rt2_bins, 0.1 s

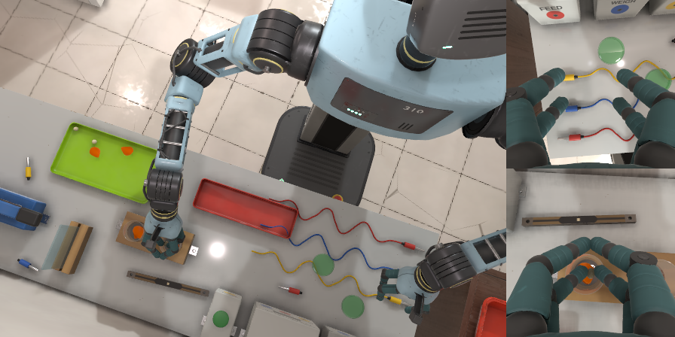R 515 -365 94, 62 4 -79, 7 -100 0, 0, tips 19 -7 130, 19 7 130, -19 11 131, -19 -11 131. L 439 199 146, 37 -4 -93, -9 -100 0, 53, tips 18 35 131, 19 -34 131, -19 -34 131, -19 35 131. Base. Camera 453 -163 1136, -19 -5 -98, -32 95 1

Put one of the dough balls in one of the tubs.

0 128 128 128 128 128 128 255 128 128 128 128 128 128 128 128 128 128 128 128 128 128 128 128 128 128 133 128 128 128 128 128 128 128 128 128 128 128 128 128 128 128
